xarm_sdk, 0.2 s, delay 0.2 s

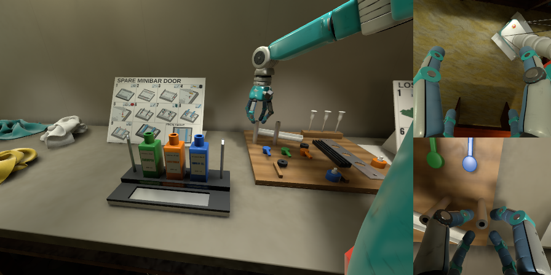R 426 -639 921, 1 1 -100, 100 -4 1, 36, tips 0 -25 123, 24 0 123, 0 24 123, -25 0 123. L 347 300 1224, 0 0 -100, 0 -100 0, 126, tips 0 73 123, 73 0 123, 0 -73 123, -73 0 123. Base. Head -46 23. Camera 141 -66 1104, 64 -66 -39, -72 -70 0
right.set_servo_cartesian([425.9, -639.4, 921.1, 179.4, -0.3, 87.8])
right.set_gripper_position(243)
right.move_thumb(0.0, -25.0, 123.0)
right.move_index(24.4, 0.0, 123.2)
right.move_middle(0.0, 24.4, 122.8)
right.move_ring(-24.7, 0.0, 123.4)
left.set_servo_cartesian([347.0, 299.6, 1224.3, 180.0, 0.2, -0.1])
left.set_gripper_position(850)
left.move_thumb(0.0, 72.7, 123.1)
left.move_index(72.8, 0.0, 123.1)
left.move_middle(0.0, -72.8, 123.1)
left.move_ring(-72.8, 0.0, 123.1)
base.move(0.0, 0.0, 0.0)
head.move(-45.7, 23.1)

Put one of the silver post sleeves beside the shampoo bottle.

right.set_servo_cartesian([425.9, -638.7, 908.3, 179.4, -0.3, 87.8])
right.move_thumb(0.0, -25.2, 123.1)
right.move_index(24.5, 0.0, 123.3)
right.move_middle(0.0, 24.6, 122.9)
right.move_ring(-24.2, 0.0, 123.3)
left.set_servo_cartesian([346.8, 299.7, 1224.3, 180.0, 0.2, -0.1])
head.move(-45.5, 23.1)
